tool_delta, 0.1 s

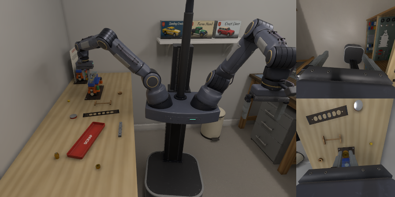R -438 485 1227, 0 100 0, -99 0 -10, 21. L 428 376 574, 0 100 0, -100 0 7, 110. Base. Camera 697, 0 47 88, 100 -1 0

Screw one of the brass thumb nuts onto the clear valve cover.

R501500499500500499496 L501499501500500500500 B477497500
